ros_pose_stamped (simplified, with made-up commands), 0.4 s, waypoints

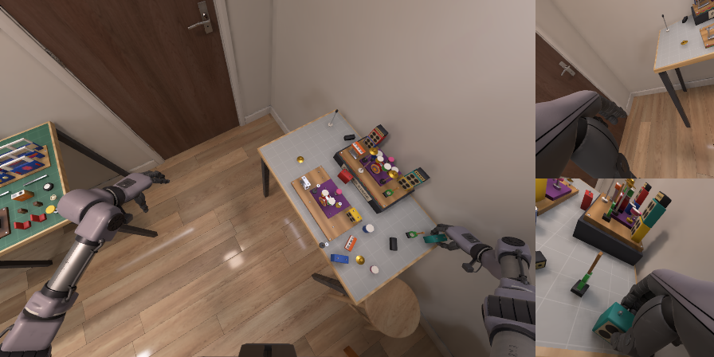R 288 -698 842, 0 0 -100, 99 16 0, 24, tips 15 29 124, 22 68 125, 5 67 125, -11 40 62, -27 37 56. L 419 392 1031, 0 0 -100, -93 37 0, 96, tips 15 12 123, 26 -105 124, 5 -106 125, -16 -106 122, -40 -102 103. Base. Head 0 69. Camera 216 0 1707, 36 0 -93, 0 -100 0
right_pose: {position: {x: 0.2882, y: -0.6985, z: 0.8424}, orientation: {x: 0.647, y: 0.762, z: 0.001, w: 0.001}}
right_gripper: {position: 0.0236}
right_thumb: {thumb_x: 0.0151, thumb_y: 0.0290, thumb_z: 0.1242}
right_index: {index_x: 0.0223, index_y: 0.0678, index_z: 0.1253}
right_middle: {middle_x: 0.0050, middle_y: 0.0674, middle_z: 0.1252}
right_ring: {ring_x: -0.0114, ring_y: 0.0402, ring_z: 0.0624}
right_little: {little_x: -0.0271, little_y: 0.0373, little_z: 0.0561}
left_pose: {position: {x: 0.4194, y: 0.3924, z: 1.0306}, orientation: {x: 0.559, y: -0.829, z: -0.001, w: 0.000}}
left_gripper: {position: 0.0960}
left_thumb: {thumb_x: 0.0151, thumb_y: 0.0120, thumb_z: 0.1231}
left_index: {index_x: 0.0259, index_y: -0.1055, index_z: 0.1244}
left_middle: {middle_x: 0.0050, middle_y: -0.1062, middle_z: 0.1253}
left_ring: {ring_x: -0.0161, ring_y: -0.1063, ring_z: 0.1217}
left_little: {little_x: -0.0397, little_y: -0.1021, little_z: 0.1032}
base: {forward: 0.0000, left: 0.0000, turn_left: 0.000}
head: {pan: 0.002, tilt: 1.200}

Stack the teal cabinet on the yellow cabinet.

right_pose: {position: {x: 0.2929, y: -0.6967, z: 0.8803}, orientation: {x: 0.651, y: 0.759, z: -0.001, w: 0.001}}
right_gripper: {position: 0.0086}
right_thumb: {thumb_x: 0.0160, thumb_y: 0.0405, thumb_z: 0.1213}
right_index: {index_x: 0.0224, index_y: 0.0623, index_z: 0.1242}
right_middle: {middle_x: 0.0050, middle_y: 0.0604, middle_z: 0.1231}
right_ring: {ring_x: -0.0114, ring_y: 0.0402, ring_z: 0.0583}
right_little: {little_x: -0.0271, little_y: 0.0373, little_z: 0.0534}
left_pose: {position: {x: 0.4194, y: 0.3924, z: 1.0307}, orientation: {x: 0.556, y: -0.831, z: -0.001, w: -0.006}}
left_thumb: {thumb_x: 0.0150, thumb_y: 0.0119, thumb_z: 0.1231}
left_index: {index_x: 0.0259, index_y: -0.1054, index_z: 0.1244}
base: {forward: 0.0004, left: 0.0002, turn_left: 0.000}
